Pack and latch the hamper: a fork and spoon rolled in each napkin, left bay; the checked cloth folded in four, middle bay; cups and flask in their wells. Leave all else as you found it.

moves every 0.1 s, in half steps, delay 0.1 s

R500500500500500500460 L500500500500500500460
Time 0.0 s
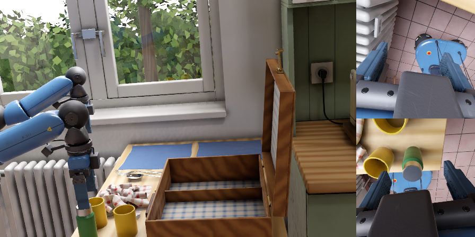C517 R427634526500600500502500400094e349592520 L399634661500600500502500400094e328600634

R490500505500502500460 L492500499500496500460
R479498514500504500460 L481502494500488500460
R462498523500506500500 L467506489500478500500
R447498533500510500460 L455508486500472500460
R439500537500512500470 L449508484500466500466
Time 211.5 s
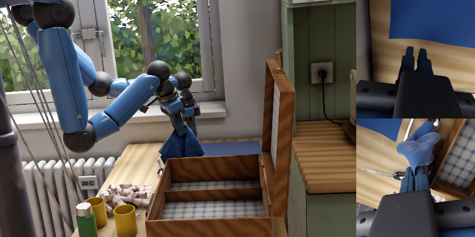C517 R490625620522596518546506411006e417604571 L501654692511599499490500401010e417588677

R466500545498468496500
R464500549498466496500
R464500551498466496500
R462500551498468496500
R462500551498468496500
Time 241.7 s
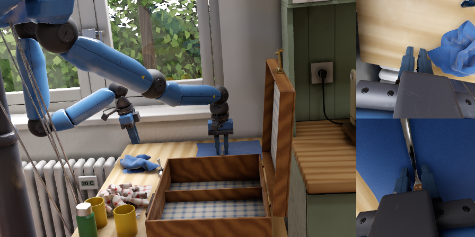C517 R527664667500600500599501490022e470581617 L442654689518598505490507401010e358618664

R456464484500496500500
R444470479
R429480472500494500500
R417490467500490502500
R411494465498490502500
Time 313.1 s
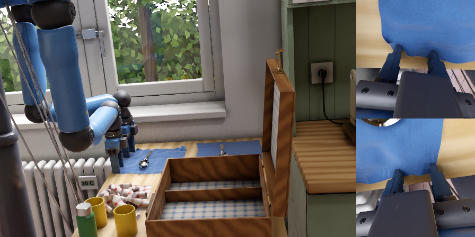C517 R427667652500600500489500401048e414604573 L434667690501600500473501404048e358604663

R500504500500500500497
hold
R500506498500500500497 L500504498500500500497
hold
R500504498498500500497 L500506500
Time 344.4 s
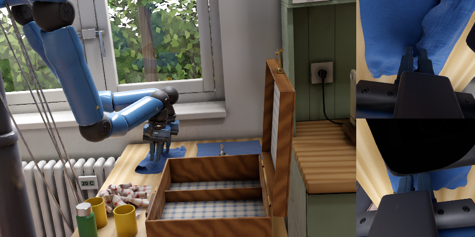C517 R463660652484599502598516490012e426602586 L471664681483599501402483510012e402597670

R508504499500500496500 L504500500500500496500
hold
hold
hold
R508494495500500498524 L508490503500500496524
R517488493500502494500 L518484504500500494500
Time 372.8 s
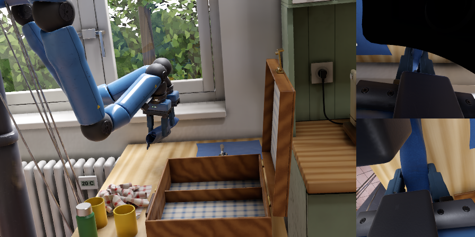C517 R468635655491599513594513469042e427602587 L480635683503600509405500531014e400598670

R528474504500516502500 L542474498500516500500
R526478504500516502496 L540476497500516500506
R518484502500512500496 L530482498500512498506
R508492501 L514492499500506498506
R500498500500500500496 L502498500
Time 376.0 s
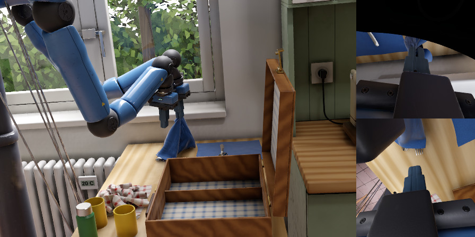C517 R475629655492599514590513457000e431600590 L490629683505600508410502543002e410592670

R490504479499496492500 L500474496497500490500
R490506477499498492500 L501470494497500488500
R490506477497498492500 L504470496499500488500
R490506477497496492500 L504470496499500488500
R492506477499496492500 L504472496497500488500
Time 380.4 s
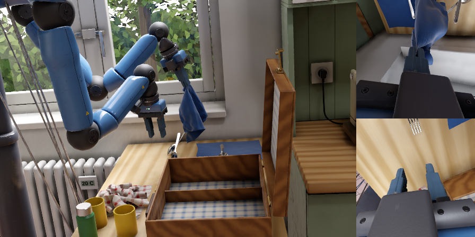C517 R469633641508599511593496464036e418604576 L500599689537593506415531543002e413590674

L516482521
L518482521
L518484521
L513488517502498500500
L507492511
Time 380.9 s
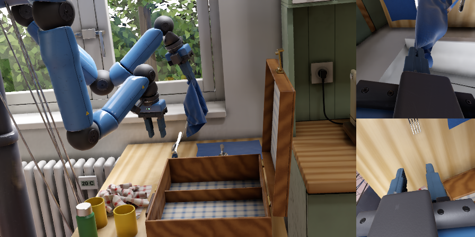C517 R469633641508599511593496464036e418604576 L505594694537593507415530544002e419586677

L504496504
hold
hold
L498498500
hold
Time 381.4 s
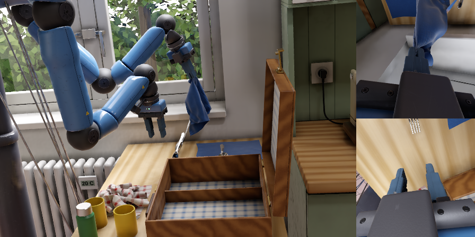C517 R469633641508599511593496464036e418604576 L506593696537593508415530543002e420585677

hold
hold
hold
hold
hold
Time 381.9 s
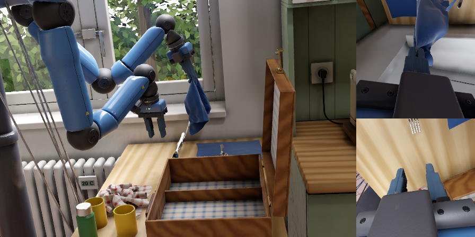C517 R469633641508599511593496464036e418604576 L506593696537593508415530543002e420585677

hold
hold
hold
hold
hold
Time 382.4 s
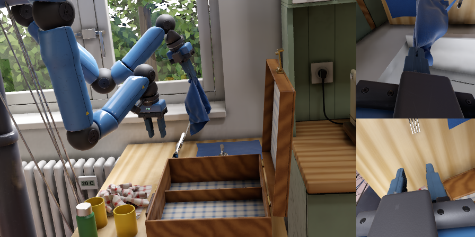C517 R469633641508599511593496464036e418604576 L506593696537593508415530543002e420585677

hold
hold
hold
hold
R505502512502498500494
R512504527506498500500
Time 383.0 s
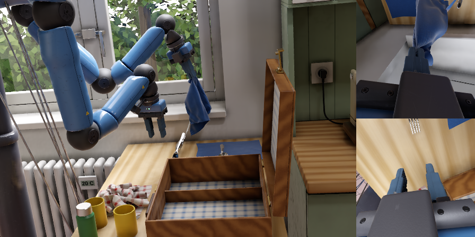C517 R469633641508599511593496464036e418604576 L506593696537593508415530543002e420585677

R522508542510496499500
R526514552512496499500
R527518556512496499500
R525522556512494497500
R525526554512494497500
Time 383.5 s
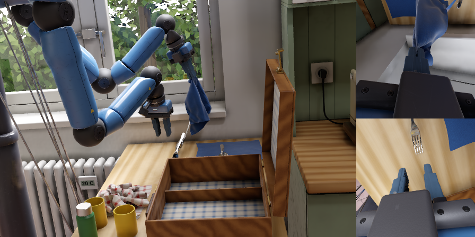C517 R475636653508598520594499467030e423603581 L506593696537593508415530543002e420585677

R522530550512496499500
R520536547510498499500
R520540545508498497500
R515544541506498498500
R513548535
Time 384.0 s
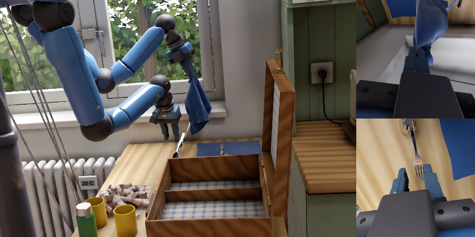C517 R481645666509595529595500470030e427602587 L506593696537593508415530543002e420585677

R508554527502500500500
R506554520
R503544512
R502528506
R500512502
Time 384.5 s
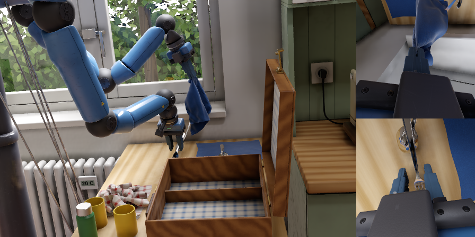C517 R483659673509595530596500471030e430600592 L506593696537593508415530543002e420585677

hold
hold
hold
R500500500500500500492
hold
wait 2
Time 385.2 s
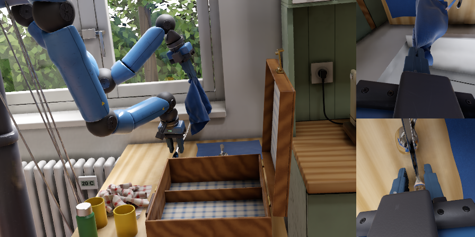C517 R483661674509595530596500471030e430600592 L506593696537593508415530543002e420585677

R500498500500500500492
R500498500500500500492
R500498500500500500492
R498500500500500500494
hold
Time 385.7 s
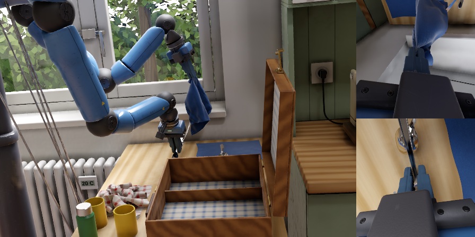C517 R484661674509595530596500471010e430600592 L506593696537593508415530543002e420585677

R500500500500500500496
hold
hold
hold
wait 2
R493494485498500500500
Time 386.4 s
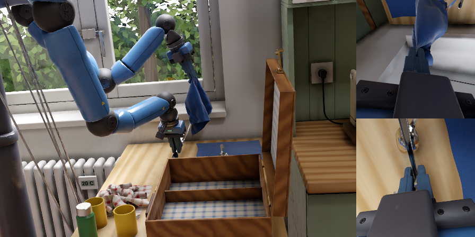C517 R484661674509595530596500471010e430600592 L506593696537593508415530543002e420585677

R485488465494502502500
R481484443488504505500
R480482429485508507500
R490484427485516509500
R504490431485524511500
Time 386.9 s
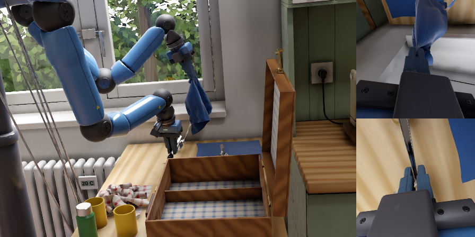C517 R479657661506597522594501466010e427602586 L506593696537593508415530543002e420585677

R515496443487530511500
R524498456491532509500
R529498465493534507500
R532498469493534507500
R532498471495534506500
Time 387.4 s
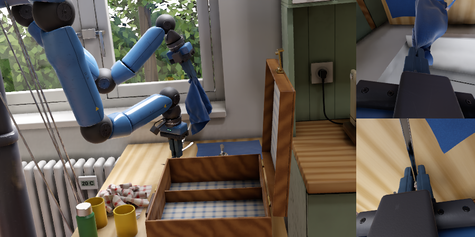C517 R485656647502599511580505440010e427602584 L506593696537593508415530543002e420585677

R532498473494536504500
R534498477494536502500
R534498477496534502500
R534500475496534502500
R536500477496534502500
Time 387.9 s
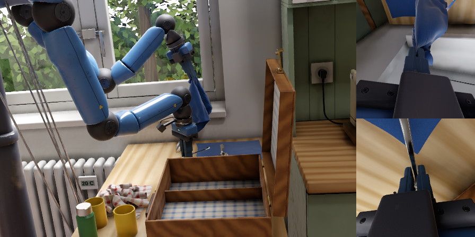C517 R494656640501600506555505417010e432601585 L506593696537593508415530543002e420585677

R538500479496536502500
R538502479496536502500
R540506479496534500500
R543508480496534500500
R543508482496536500500
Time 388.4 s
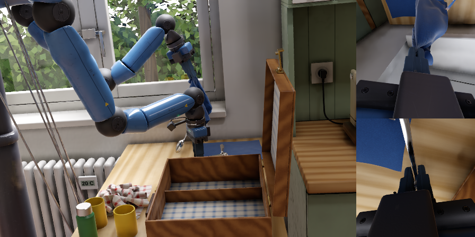C517 R505658634500600502525502403010e439599587 L506593696537593508415530543002e420585677

R543512482498536500500
R541522485498534500500
R537528487498532500500
R525530492500522500500
R514526497502512498500
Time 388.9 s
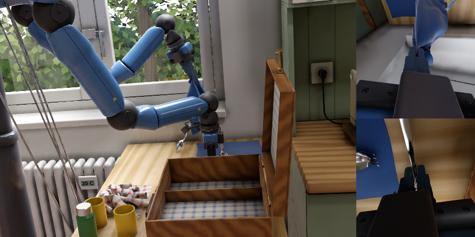C517 R516663630500600500493500400010e447596590 L506593696537593508415530543002e420585677

R504516500
hold
hold
hold
hold
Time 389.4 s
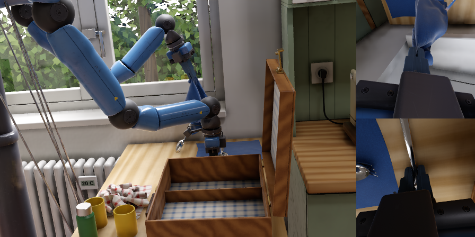C517 R517666630501600501489501401009e449595590 L506593696537593508415530543002e420585677

hold
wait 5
R498502500500500500518
hold
hold
hold
